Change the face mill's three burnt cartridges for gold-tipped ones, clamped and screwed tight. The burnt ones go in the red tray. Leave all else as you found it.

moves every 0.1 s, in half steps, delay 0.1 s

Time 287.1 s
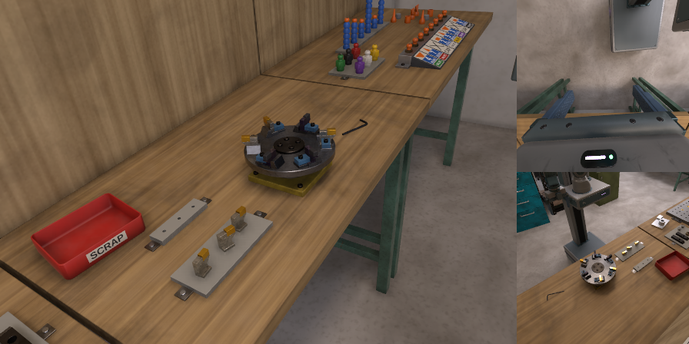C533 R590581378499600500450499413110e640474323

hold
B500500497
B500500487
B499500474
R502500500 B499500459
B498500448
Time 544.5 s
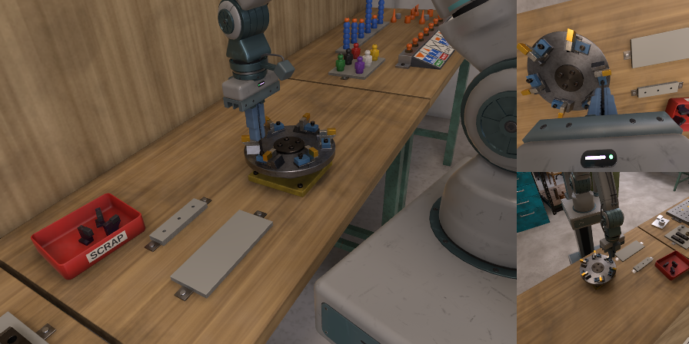C533 R489598432499600500429500430004e527474388

R508506501502628498500
R508506501502628496500
R508506499500626496500
R506506497500626498500
R506506497502626498500
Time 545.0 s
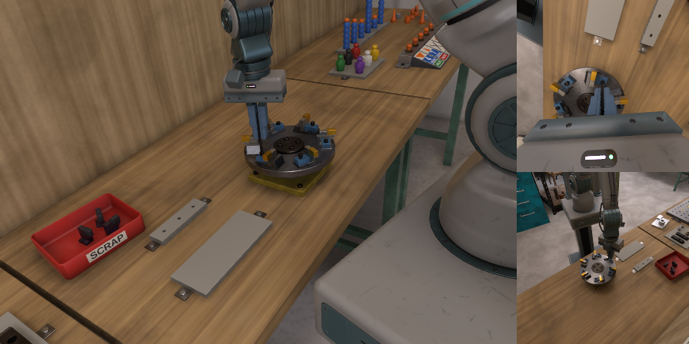C533 R491598433499600500405500533004e519475381

R504506494502626496500
R504506494502626496500
R502506494502626498500
R500504494502626498500
R499504494502618498500
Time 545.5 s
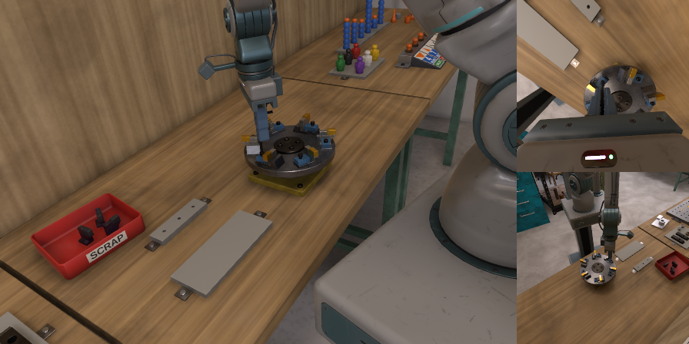C533 R491598431499600500487500599004e510477373

R498496496502576498500
R500488500500524500500
R502488502498458500500
R501494506498408502500
R500500506498382502500
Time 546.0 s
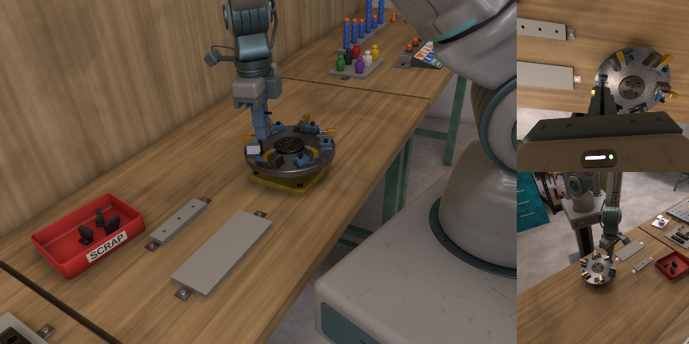C533 R491597430500600500529500596004e507478369

R499500508498376502500
R498500506498376502500
R498500506498376502500
R496502504498376502500
R494500503498376502500
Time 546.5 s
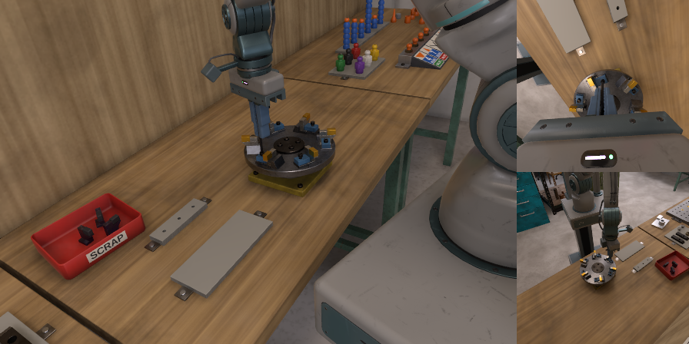C533 R491597432500600500429500571004e516475377

R494500501498376502500
R494500501498376502500
R494500500498376502500
R494500498500378502500
R494500498500378502500
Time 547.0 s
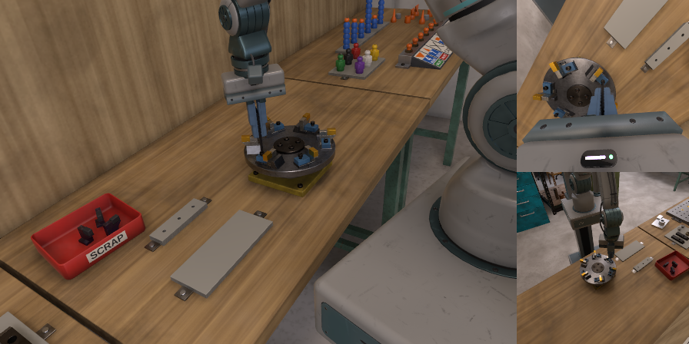C533 R490597433500600500405500469004e524474385

R496500496498376502500
R496500496498376502500
R499500494498376502500
R501500492500376502500
R503500492500376502500
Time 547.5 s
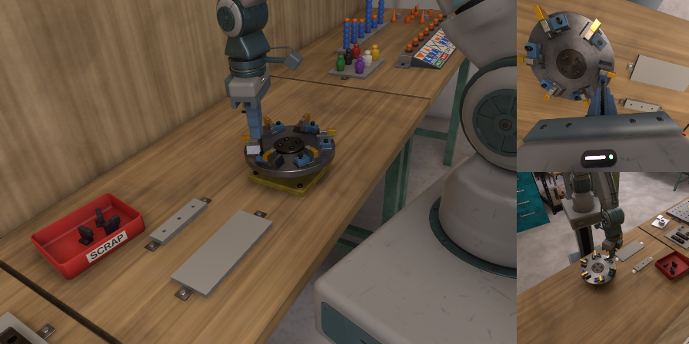C533 R489597432500600500485500401004e532474391

R502500494500376502500
R504500494498376502500
R504502494498376502500
R506502497500376502500
R506500499500376502500e530506523
